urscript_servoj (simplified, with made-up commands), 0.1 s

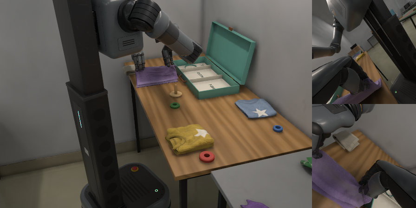R joints 48 12 -67 90 44 -71 11, 460 148 90, -9 -23 -97, 37 90 -25, 1, tips 15 35 124, 24 51 125, 6 53 125, -13 48 121. L joints -15 50 -7 119 106 -90 -89, 290 210 89, -14 -36 -92, 34 86 -39, 1, tips 16 -35 124, 24 -52 125, 6 -53 125, -13 -48 121. Torso joints 721. Base. Camera -523 -1154 725, 49 72 -48, 81 -58 -5
right: servoj([0.8329, 0.2082, -1.1701, 1.5698, 0.7624, -1.2449, 0.1939])
right: rq_move(254)
right: set_thumb([0.015, 0.035, 0.124])
right: set_index([0.024, 0.051, 0.125])
right: set_middle([0.006, 0.053, 0.125])
right: set_ring([-0.013, 0.048, 0.121])
left: servoj([-0.2539, 0.8741, -0.1201, 2.0799, 1.8431, -1.5741, -1.5595])
left: rq_move(253)
left: set_thumb([0.016, -0.035, 0.124])
left: set_index([0.024, -0.052, 0.125])
left: set_middle([0.006, -0.053, 0.125])
left: set_ring([-0.013, -0.048, 0.121])
set_torso([0.721])
set_base([0.000, 0.000, 0.0000])

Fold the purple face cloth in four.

right: servoj([0.8467, 0.1631, -1.1820, 1.4915, 0.7605, -1.2111, 0.1801])
right: rq_move(255)
right: set_thumb([0.022, 0.077, 0.103])
right: set_index([0.022, 0.027, 0.113])
right: set_middle([0.006, 0.041, 0.118])
right: set_ring([-0.012, 0.048, 0.120])
left: servoj([-0.2389, 0.8715, -0.1247, 2.0244, 1.8417, -1.5887, -1.6001])
left: rq_move(255)
left: set_thumb([0.022, -0.076, 0.103])
left: set_index([0.022, -0.027, 0.113])
left: set_middle([0.006, -0.040, 0.118])
left: set_ring([-0.012, -0.047, 0.121])
